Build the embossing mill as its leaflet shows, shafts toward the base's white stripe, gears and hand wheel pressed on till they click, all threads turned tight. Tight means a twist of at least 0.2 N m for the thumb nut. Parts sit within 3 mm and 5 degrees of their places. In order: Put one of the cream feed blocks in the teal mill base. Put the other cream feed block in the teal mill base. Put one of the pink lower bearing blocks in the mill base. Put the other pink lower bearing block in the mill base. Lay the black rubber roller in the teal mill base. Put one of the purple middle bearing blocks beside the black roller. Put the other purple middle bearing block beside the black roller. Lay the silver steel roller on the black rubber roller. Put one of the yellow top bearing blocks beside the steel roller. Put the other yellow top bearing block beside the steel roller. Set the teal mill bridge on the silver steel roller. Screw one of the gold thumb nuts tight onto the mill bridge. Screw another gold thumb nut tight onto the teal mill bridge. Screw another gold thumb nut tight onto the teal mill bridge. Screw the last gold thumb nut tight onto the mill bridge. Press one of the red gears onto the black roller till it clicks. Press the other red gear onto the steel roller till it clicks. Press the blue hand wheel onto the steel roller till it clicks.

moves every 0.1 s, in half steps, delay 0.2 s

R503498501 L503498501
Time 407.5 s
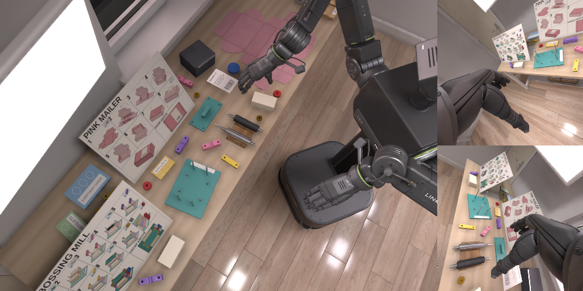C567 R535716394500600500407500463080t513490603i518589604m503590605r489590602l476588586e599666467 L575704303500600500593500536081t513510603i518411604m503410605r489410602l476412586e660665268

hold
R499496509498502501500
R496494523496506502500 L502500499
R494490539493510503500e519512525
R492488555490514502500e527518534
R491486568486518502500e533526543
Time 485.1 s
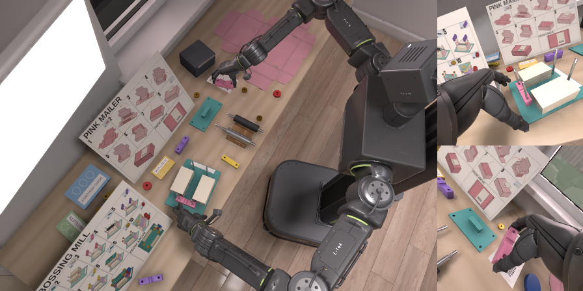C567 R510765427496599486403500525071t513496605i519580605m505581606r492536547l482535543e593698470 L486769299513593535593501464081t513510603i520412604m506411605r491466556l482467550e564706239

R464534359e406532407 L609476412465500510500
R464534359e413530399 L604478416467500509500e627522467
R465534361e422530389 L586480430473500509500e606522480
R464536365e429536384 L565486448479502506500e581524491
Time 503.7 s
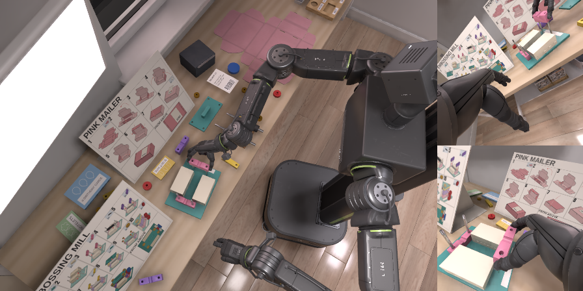C567 R489767344479586453408499539071t513499604i520583605m505583605r492536547l482535543e557717420 L517762270500600500593500464081t513510603i520412604m506411605r491466556l482467550e604711225

R503512501
R503514501
R503514501
R503514501
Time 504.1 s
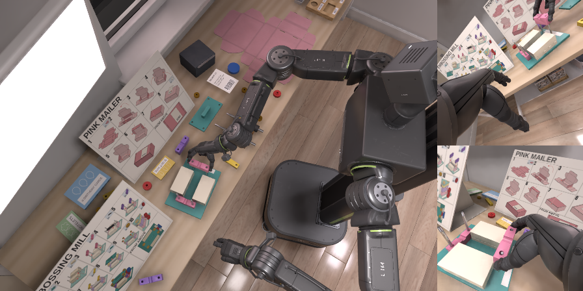C567 R489769344479586453408499539071t513499604i520583605m505583605r492536547l482535543e558718420 L517762270500600500593500464081t513510603i520412604m506411605r491466556l482467550e604711225

R503512501
R503512501
R503512501
R503512501
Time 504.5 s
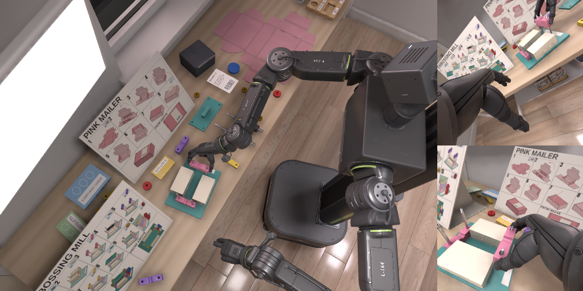C567 R489772344479586453408499539071t513499604i520583605m505583605r492536547l482535543e558720420 L517762270500600500593500464081t513510603i520412604m506411605r491466556l482467550e604711225

R503512501t501523499i500485501e500502496
R503512501
R503512501
R504512500
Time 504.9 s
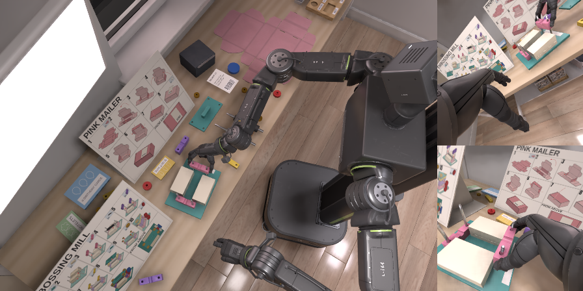C567 R489774344479586453408499539071t513499604i520583605m505583605r492536547l482535543e558721420 L517762270500600500593500464081t513510603i520412604m506411605r491466556l482467550e604711225

R503512501
R503512501
R503512501
R504512500
